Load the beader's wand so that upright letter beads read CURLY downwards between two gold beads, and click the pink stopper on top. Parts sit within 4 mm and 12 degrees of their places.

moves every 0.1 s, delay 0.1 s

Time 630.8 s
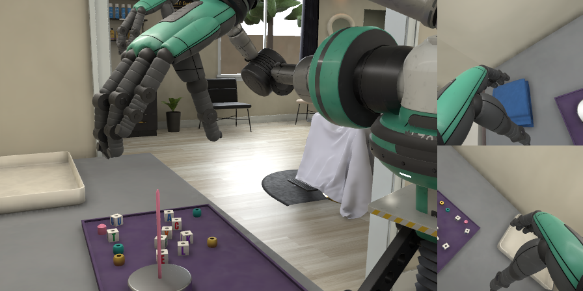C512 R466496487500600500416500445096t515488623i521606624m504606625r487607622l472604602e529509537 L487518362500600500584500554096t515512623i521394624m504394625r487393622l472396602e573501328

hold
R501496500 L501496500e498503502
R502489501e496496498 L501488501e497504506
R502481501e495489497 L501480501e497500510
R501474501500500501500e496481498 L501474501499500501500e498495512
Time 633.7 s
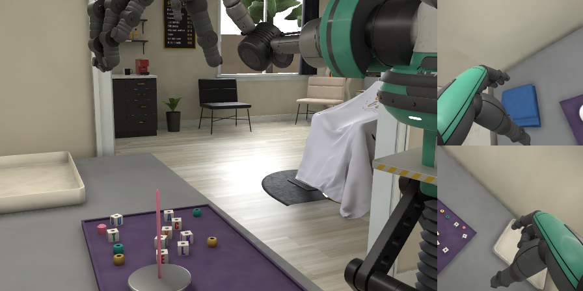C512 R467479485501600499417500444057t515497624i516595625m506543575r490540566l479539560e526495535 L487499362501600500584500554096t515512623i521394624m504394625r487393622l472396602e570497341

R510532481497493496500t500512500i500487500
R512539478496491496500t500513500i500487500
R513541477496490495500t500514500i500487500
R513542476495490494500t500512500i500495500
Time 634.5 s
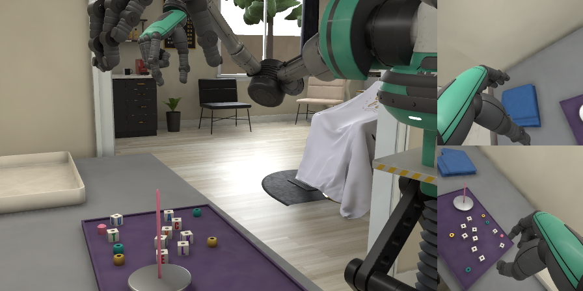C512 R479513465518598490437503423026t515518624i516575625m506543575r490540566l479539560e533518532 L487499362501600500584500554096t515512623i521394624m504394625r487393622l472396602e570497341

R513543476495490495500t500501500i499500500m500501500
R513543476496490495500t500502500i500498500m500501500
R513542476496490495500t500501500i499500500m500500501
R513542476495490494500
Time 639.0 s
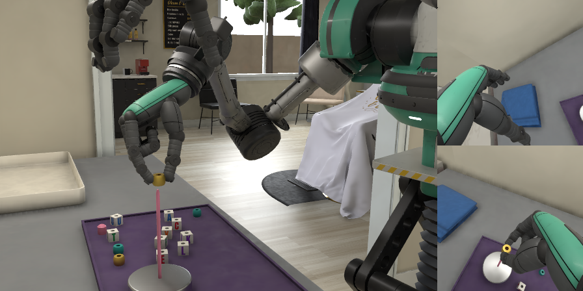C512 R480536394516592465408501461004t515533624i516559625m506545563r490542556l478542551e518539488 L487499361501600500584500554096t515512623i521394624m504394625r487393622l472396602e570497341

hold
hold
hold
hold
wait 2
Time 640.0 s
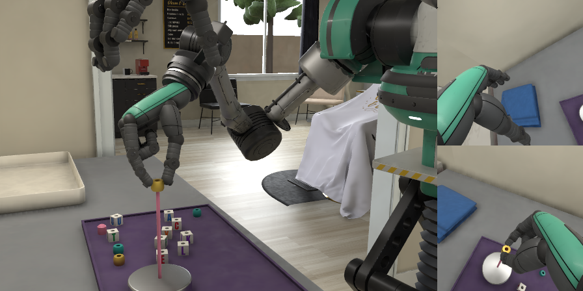C512 R480538395515592464408500461004t515533624i516559625m506545563r490543556l478542551e520540490 L487499362501600500584500554096t515512623i521394624m504394625r487393622l472396602e570497341

R500516500
R500522500
R500528500t502512497
R501533500
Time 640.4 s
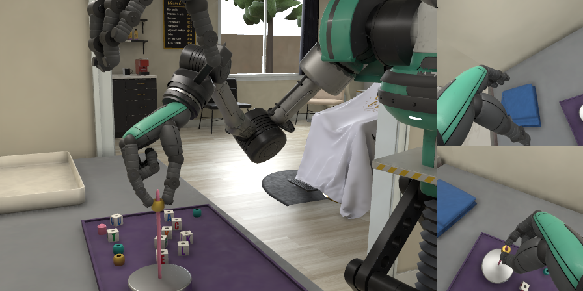C512 R479548395515592464408500461004t515533624i516559625m506545563r490543556l478542551e523543493 L487499362501600500584500554096t515512623i521394624m504394625r487393622l472396602e570497341

R501535500
R501535500
R500534500
R500532500
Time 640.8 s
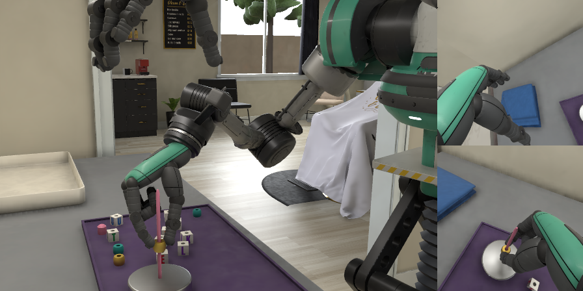C512 R479565395515592464408500461004t515533625i516559625m506545563r490543556l478542551e529546496 L487499362501600500584500554096t515512623i521394624m504394625r487393622l472396602e570497341

R500524500
R501515501
R501506500
hold
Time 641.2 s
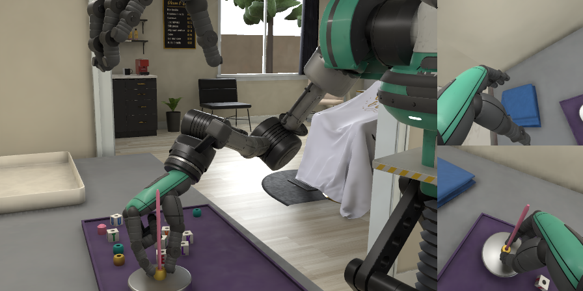C512 R479570395515592464408499462004t516533625i516559625m506545563r490543556l478542551e531547497 L487498362501600500584500554096t515512623i521394624m504394625r487393622l472396602e570497341

hold
R500502500
Rt501509497i501492498
R500501500t500503499i500497499
R500500500t500499500i500501500
Rt500499500i500501500
R501499500t500498500i500502500
R501496500t500498500i500502500
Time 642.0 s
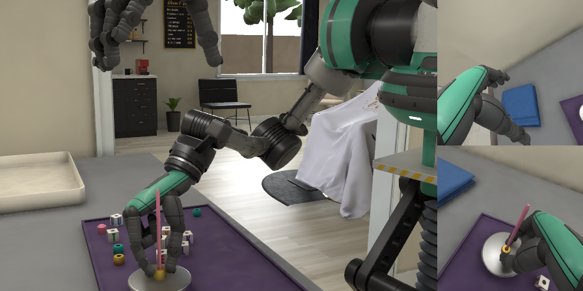C512 R479570395515592464408500462007t516531625i516561625m506545563r490543556l478542551e531547497 L487499362501600500584500554096t515512623i521394624m504394625r487393622l472396602e570497341

R500492502t500495500i500506500m500500502r500499501l500499501
R497488509t500490500i499511500r500499502
R494485518500501500500i499510500m500499507r500499505l501498505
R494487531500505500500m500500506r500499504l501499504
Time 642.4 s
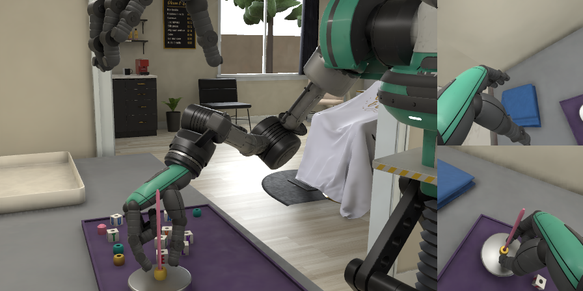C512 R479566397515592464408500462018t515524625i515569625m506545564r490542557l478541552e531546499 L487499361501600500584500554096t515512623i521394624m504394625r487393622l472396602e570497341

R496491541500509500500m500500506r500499506
R500498547500511499500i500501500m500500505r500499505l501499503e516489538
R502504550500512499500m500499504r500499505
R503507551501512500500m500500502r500500502l500499502
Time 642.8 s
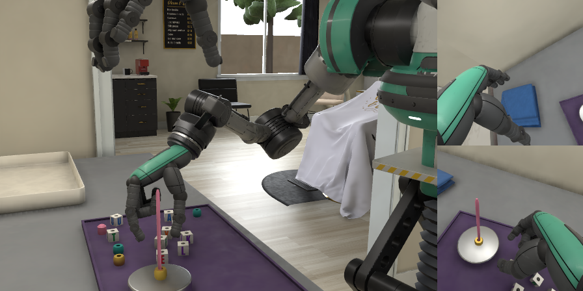C512 R477564418509592462403500477024t515520625i515574625m506544573r490540565l479539557e537541515 L487499362501600500584500554096t515512623i521394624m504394625r487393622l472396602e570497341

R503508549501512500500m500500501r500500501l500500502
R502509545500511499500
R501509539500509500500r500500501
R500508528501506500500
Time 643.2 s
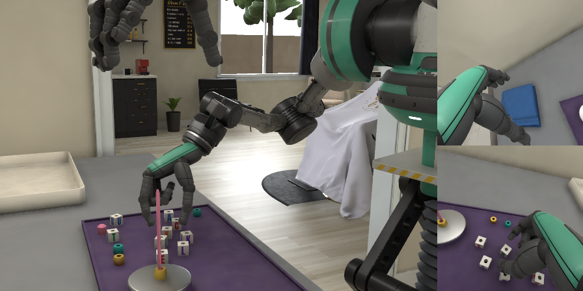C512 R478568437503592461400500493024t515520625i515574625m507544574r490540566l479539559e550537527 L487498362501600500584500554096t515512623i521394624m504394625r487393622l472396602e570497341

R500506518
R500503508
hold
hold
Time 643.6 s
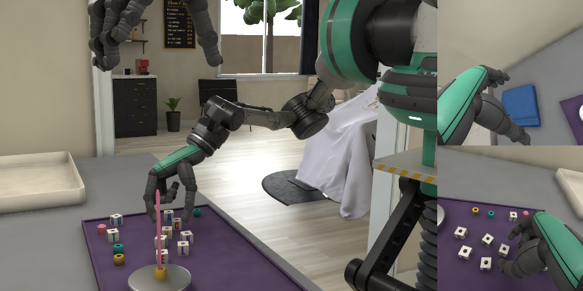C512 R478569442503592461400501495024t515520625i515574625m507544574r490540566l479539559e554536529 L487499362501600500584500554096t515512623i521394624m504394625r487393622l472396602e570497341

R497503499t500506500i500495500
R495507498
R495511498499501500500t500506500i500495500
R497513499t500505500i500495500
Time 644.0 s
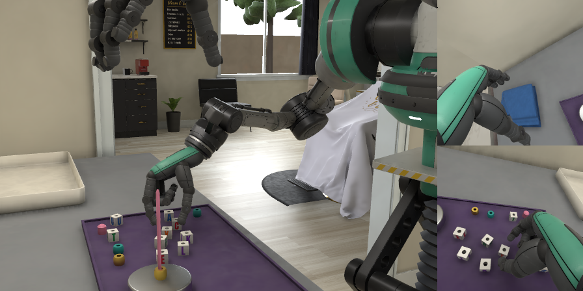C512 R476571441502592461400501495017t515525625i515570625m507544574r490540566l479539559e553537528 L487498362501600500584500554096t515512623i521394624m504394625r487393622l472396602e570497341

R500510499t500505500i500495500
R501506500t499505500i500495500
R500503500t499505500i500495500
Rt499505500i500495500
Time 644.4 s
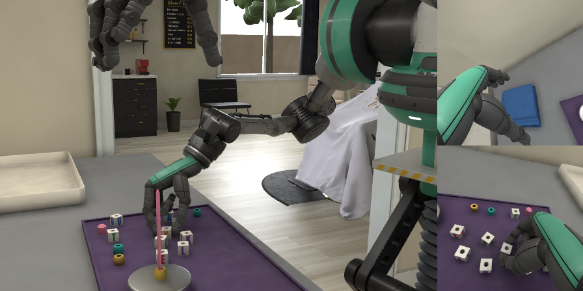C512 R476575441502592461400501496008t515530625i515564626m507544574r490540566l479539559e554538528 L487498362501600500584500554096t515512623i521394624m504394625r487393622l472396602e570497341

Rt500505500i500494500
R500499500t501503499i501497499
R500493500t501507497i501493497m500500499r500500498l500500499
R500486499500499501500t501512496i502489496m500500497r500500497l501500497
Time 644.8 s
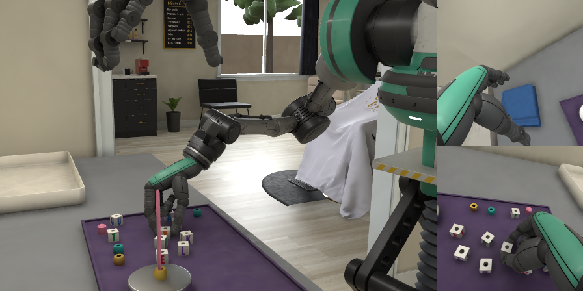C512 R476575441502592461400501496005t515532625i515562626m507544574r490540566l479539559e554538528 L487499362501600500584500554096t515512623i521394624m504394625r487393622l472396602e570497341

R501476495500498501500
R501470488500496500500m500500497r500500497l501501497
R501467476500494500500m500500497r500500497l501500497
R501467467500492500500m500500497e463495488
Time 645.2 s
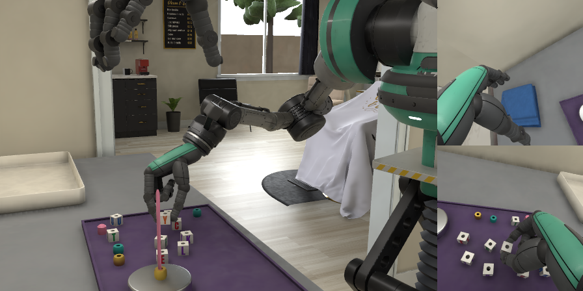C512 R476564437503592461400500491004t515533624i516561625m507544570r490540562l479539556e547536526 L487498362501600500584500554096t515512623i521394624m504394625r487393622l472396602e570497341

R501467463500491499500m500500497r500500497l500500498
R501468462500490499500
R502468462500490500500m500500497r500500497l500501498
R502469462500490500500
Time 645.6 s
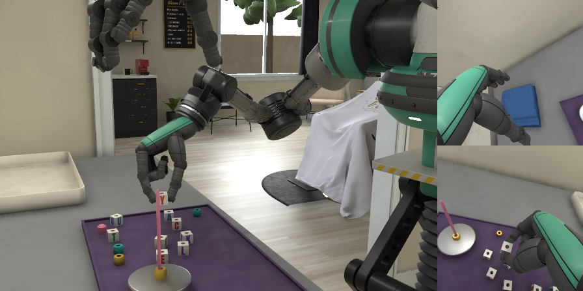C512 R477550421509592462403500478004t515533624i516561625m507544567r491540559l479539553e530535517 L487499362501600500584500554096t515512623i521394624m504394625r487393622l472396602e570497341

R502469461499490500500m500500497r499501498
R502471460499491500500m500500497l500501499
R502479462500493500500
R502486466500495500500
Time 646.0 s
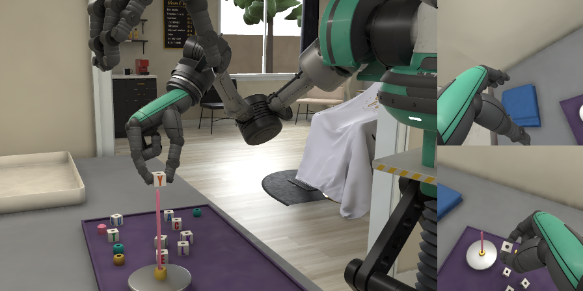C512 R479538405514592464407501464004t515533624i516561625m507544563r490541557l479541552e518535500 L487498362501600500584500554096t515512623i521394624m504394625r487393622l472396602e570497341

R502493474m500501499r500501499l500501499
R501498483
R501500492
Rt502511497r500502499
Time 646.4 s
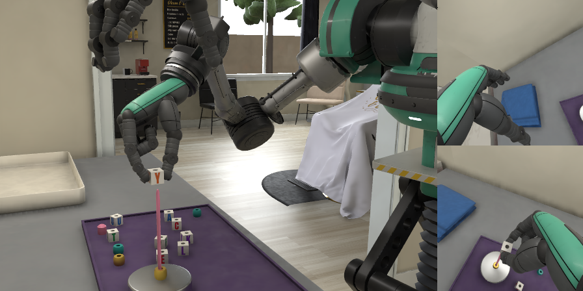C512 R479536395516592465408501461005t515533624i516561625m507545562r490542556l478542551e515535492 L487499361501600500584500554096t515512623i521394624m504394625r487393622l472396602e570497341

R500500500499500501500
hold
hold
R502503501
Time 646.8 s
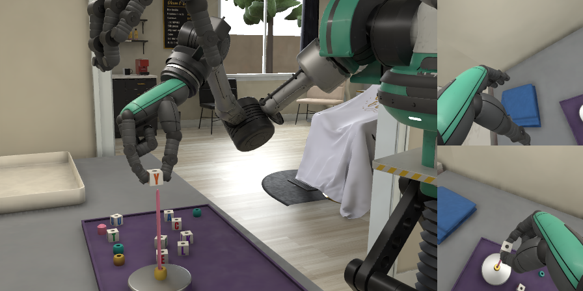C512 R479536395515592464408500461005t515533624i516561625m507545562r490543556l478542551e516536493 L487499362501600500584500554096t515512623i521394624m504394625r487393622l472396602e570497341

R503506502
R502508501
R501510501
R500514500
